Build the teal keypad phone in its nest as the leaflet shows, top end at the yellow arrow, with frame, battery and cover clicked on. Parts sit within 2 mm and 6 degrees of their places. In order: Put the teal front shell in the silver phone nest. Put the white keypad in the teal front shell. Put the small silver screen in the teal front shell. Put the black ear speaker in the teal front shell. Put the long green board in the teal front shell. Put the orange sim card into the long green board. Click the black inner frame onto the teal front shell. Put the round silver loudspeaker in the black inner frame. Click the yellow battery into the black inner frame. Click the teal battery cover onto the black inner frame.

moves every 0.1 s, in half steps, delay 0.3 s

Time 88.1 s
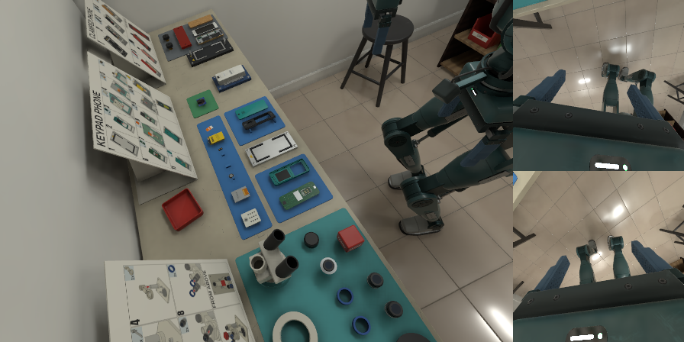C558 R561615415501600500502500600110e581571485 L579614327499600500503500600110e634545278

hold
B503501502
B511503508
B522507517
B533511526
B543515533
B551517539
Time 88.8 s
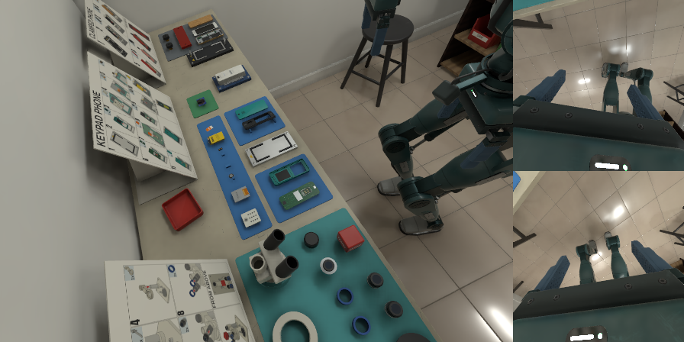C558 R558615412500600500501500600110e579571484 L577613325499600500501500600110e633545277

B557520544
B560521547
B562522549
B563523549
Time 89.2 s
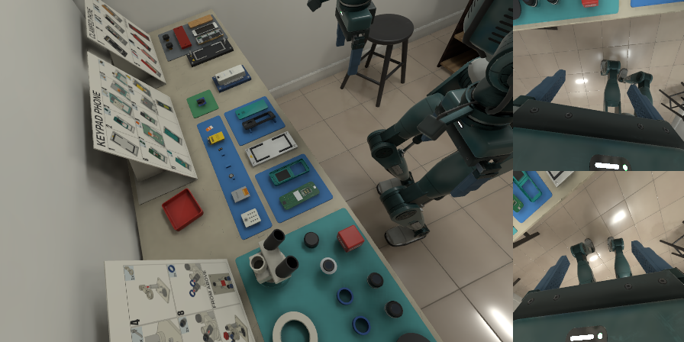C558 R538615395500600500491500600110e554571470 L566614310499600500491500600110e628545269

B562522548
B558520545
B553518541
B546516536
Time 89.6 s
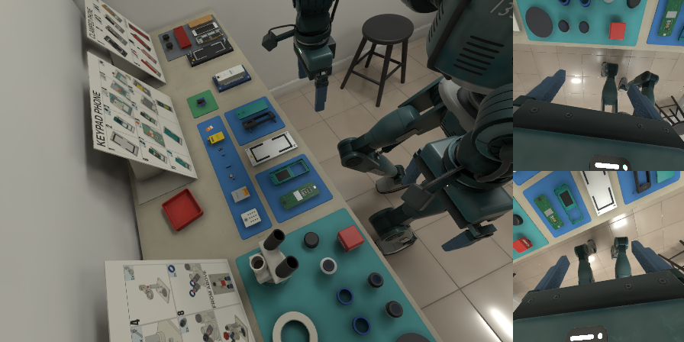C558 R513615367501600500476500597110e519571444 L553614287499600500477500597110e620545256

B537513529
B526509521
B515505512
hold
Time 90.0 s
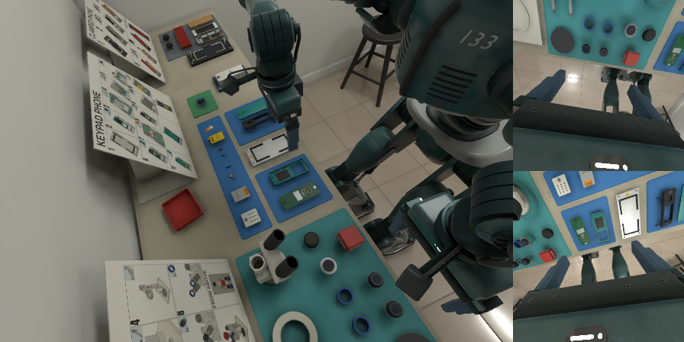C558 R496615342501600501465500594110e491571418 L545614268499600500465499594110e615545244

hold
hold
hold
hold
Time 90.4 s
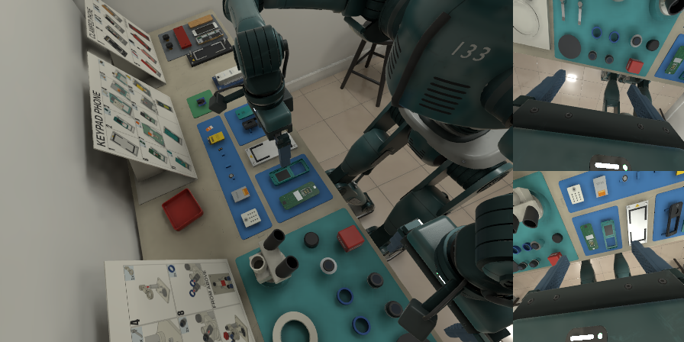C558 R493615335501600501462500593110e483571408 L544614262499600500462499593110e614545239

R506530510500500500496
R511560521500500500479
R515586531
R518598534500498500475
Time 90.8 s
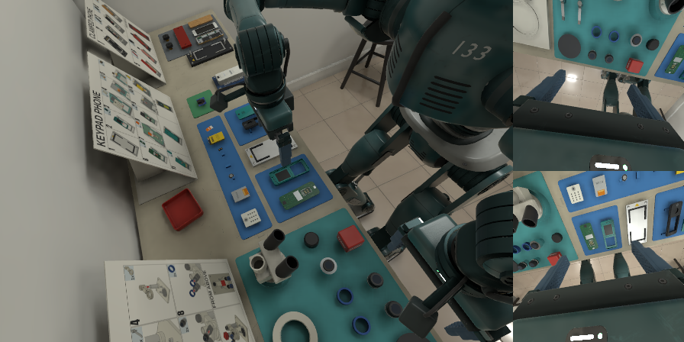C558 R493616336500600500462500593110e483571409 L544614263499600500462500593110e614545240

R519604535
R518604534500500500480
R515604526500500500500
R509600518
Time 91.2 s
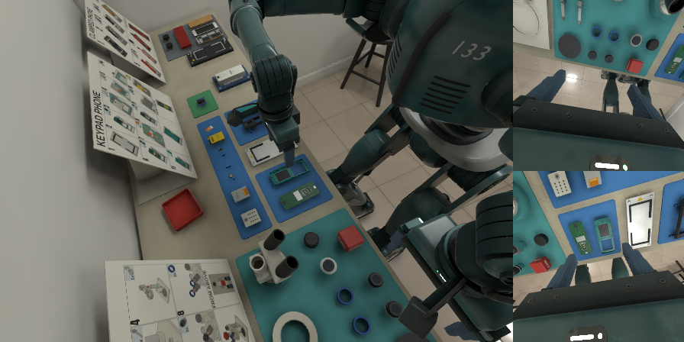C558 R496634342500600500462500592076e482580415 L544614263499600500462500593110e614545240

R504584509
R502562504
R500532500500498500500
R500510500
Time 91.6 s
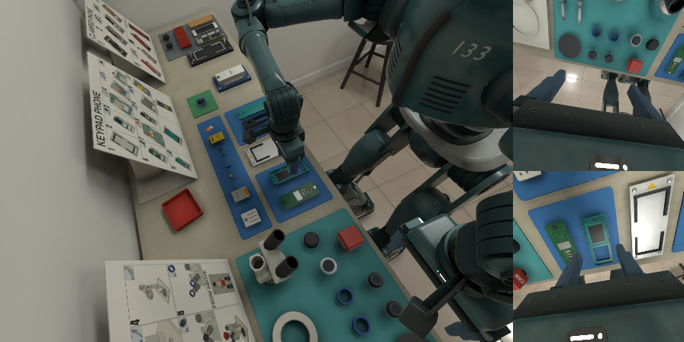C558 R499656347500600501462500592060e483591419 L544614263499600500462500593110e614545240

hold
hold
hold
hold
R500510500
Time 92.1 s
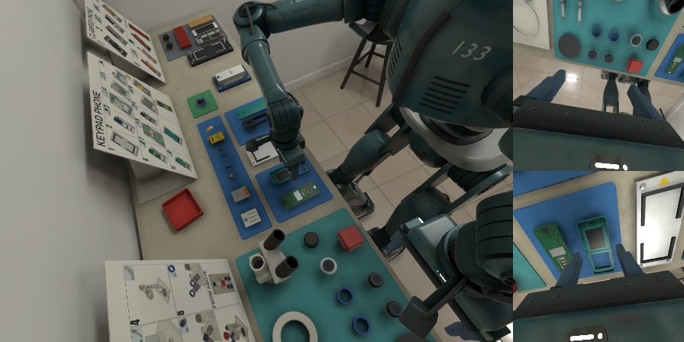C558 R499662348501600501461500592060e483596419 L544614263499600500462500593110e614545240

R499520498
R499524498
R500518500
R500510500
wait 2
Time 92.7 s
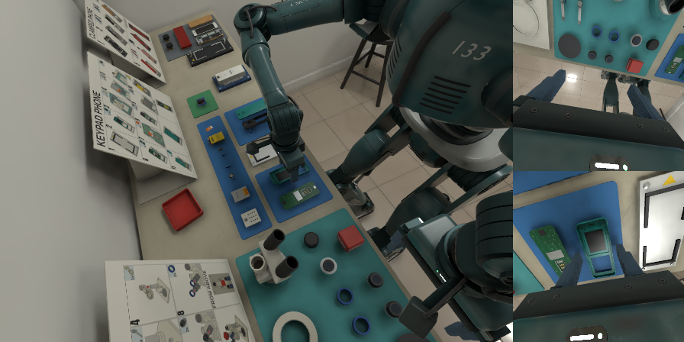C558 R499665347501600501461500592060e483597419 L544614263499600500462500593110e614545240

R500500500500500500484
hold
hold
hold
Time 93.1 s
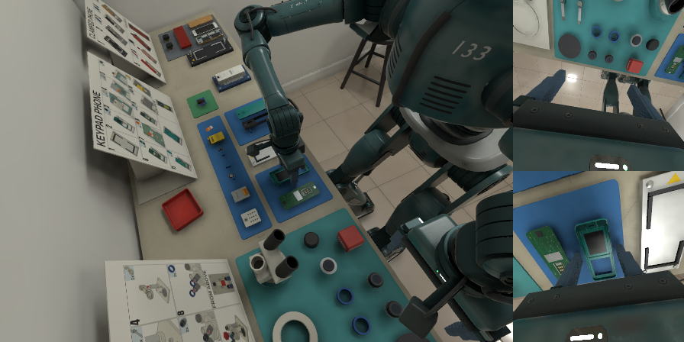C558 R499667347501600501461500592060e483598419 L544614263499600500462500593110e614545240

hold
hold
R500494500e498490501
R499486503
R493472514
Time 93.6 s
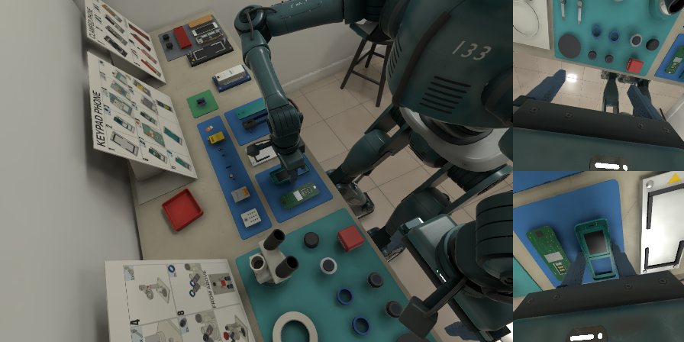C558 R499667347501600500461500592047e483598419 L544614263499600500462500593110e614545240

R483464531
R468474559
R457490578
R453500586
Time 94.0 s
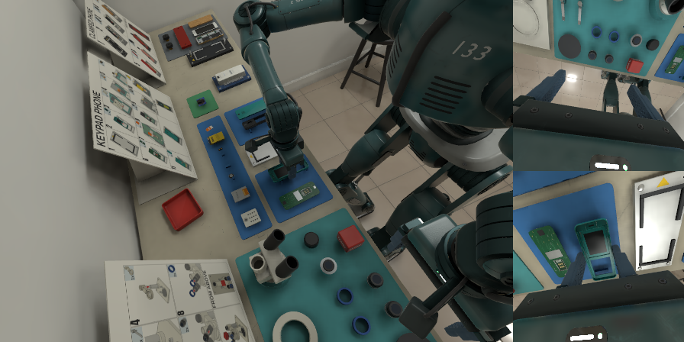C558 R498662349500600500461500592048e483596420 L544614263499600500462500593110e614545240

R457506578
R470518553
R484528528
R494522511
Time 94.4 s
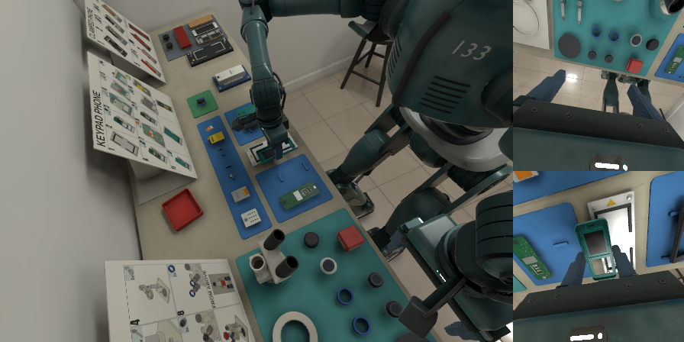C558 R489660365501600500461500592048e487592437 L544614263499600500462500593110e614545240

hold
hold
R500500500
hold
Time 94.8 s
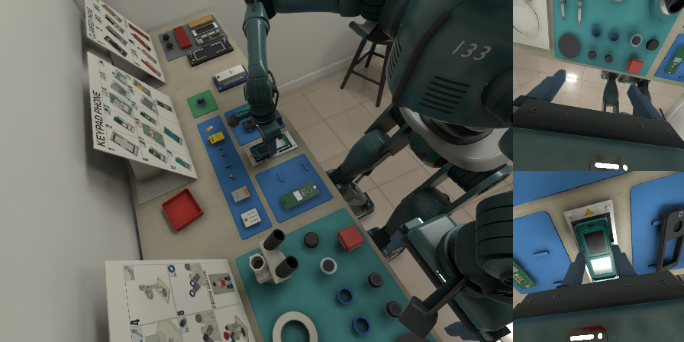C558 R486665371501600500461500592047e489594444 L544614263499600500462500593110e614545240

R500504500
R502510499
R502510499
R502508499
R500506500
R500504500500500500500
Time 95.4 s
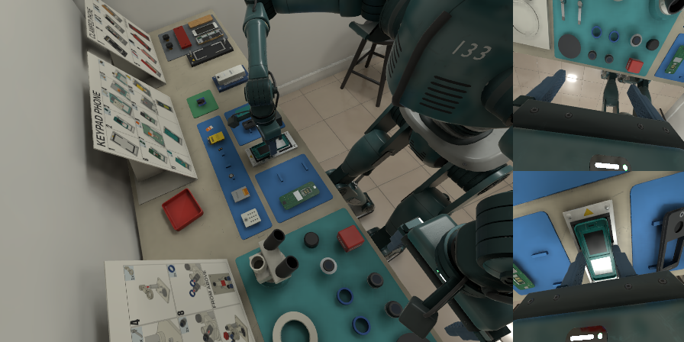C558 R486665371501600501461500592047e489594444 L544614263499600500462500593110e614545240

hold
R500504500
R500504500500500500510
R500504500500500500506
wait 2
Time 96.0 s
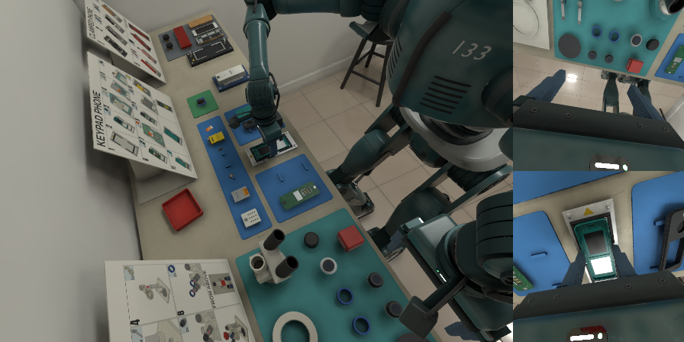C558 R486666371500600500461500592047e490594444 L544614263499600500462500593110e614545240

hold
hold
R500490500
R499480498
R497468486
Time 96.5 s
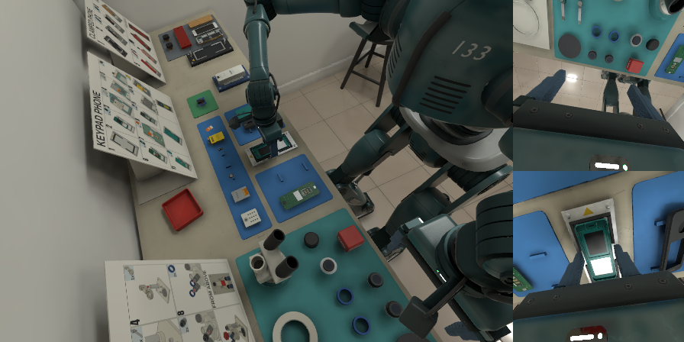C558 R486667371500600500461500592053e490595444 L544614263499600500462500593110e614545240

R492462471
R484472441
R479488418e472496421
R478498405e473498403
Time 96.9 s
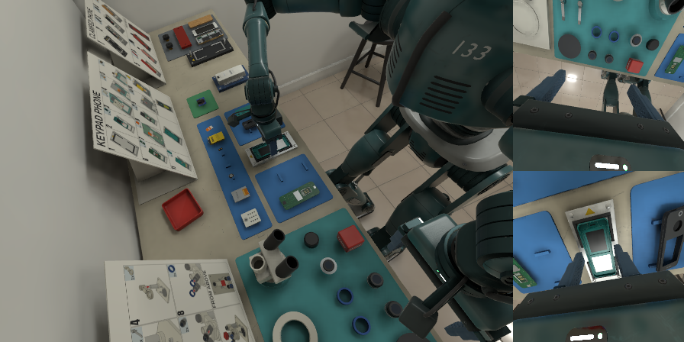C558 R486663370500600500461500592053e489593443 L544614263499600500462500593110e614545240

R477500401
R477500403
R476500404
R476500404498498501500
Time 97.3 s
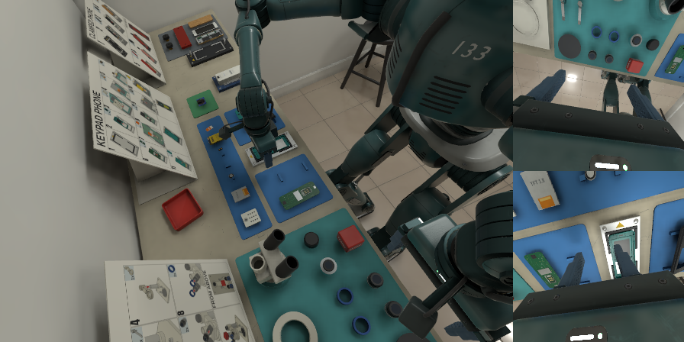C558 R482659354500600501461500592053e484592428 L544614263499600500462500593110e614545240

R476500404
R477500408
R478500416
R482508436
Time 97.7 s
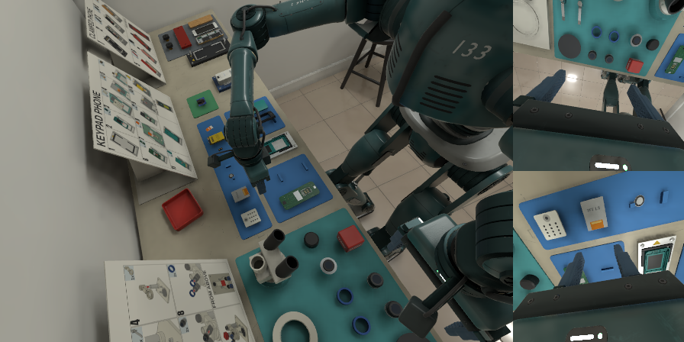C558 R477659334501600501460500592053e482593407 L544614263499600500462500593110e614545240

R489514457
R494512481
R498504494
hold
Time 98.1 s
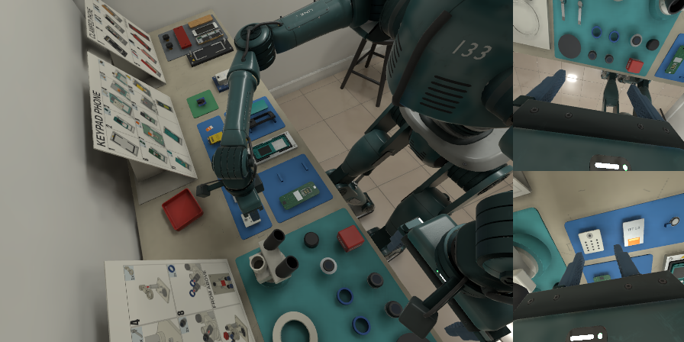C558 R473660316501600500460500592053e486594389 L544614263499600500462500593110e614545240

hold
R496514502
R494526502
R496530502500502500500
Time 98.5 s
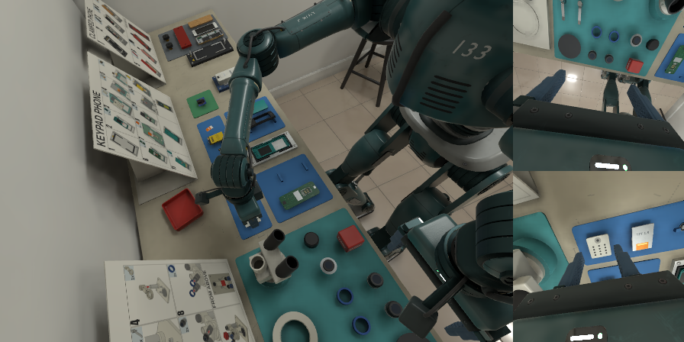C558 R472661314501600500460500592053e487595386 L544614263499600500462500593110e614545240

R498522501
R500512500
hold
hold
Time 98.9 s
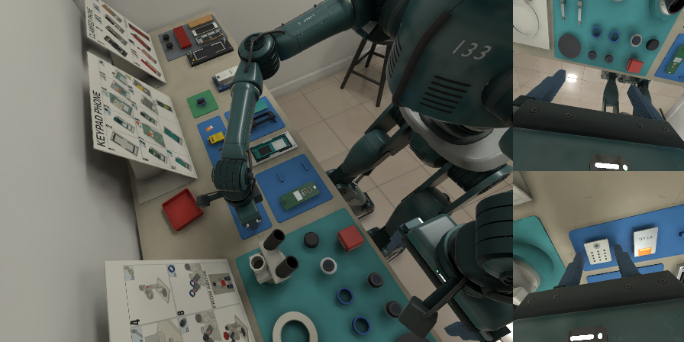C558 R472666314501600500461500592053e487597386 L544614263499600500462500593110e614545240

R500500500500500500486
hold
hold
hold
hold
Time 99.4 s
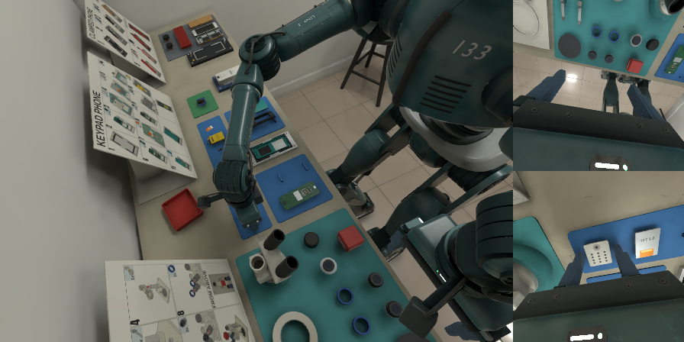C558 R472667314501600500461500592049e487598385 L544614263499600500462500593110e614545240

hold
R500494500
R501486502
R506472515
R513464536
R522472564
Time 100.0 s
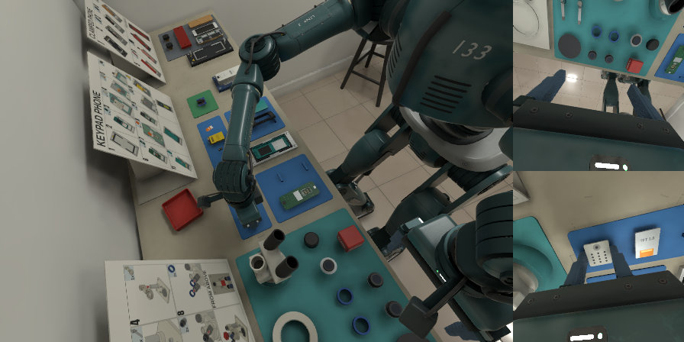C558 R472666314501600500461500592041e487598386 L544614263499600500462500593110e614545240

R530490587
R535500600
R538502601
R538502601
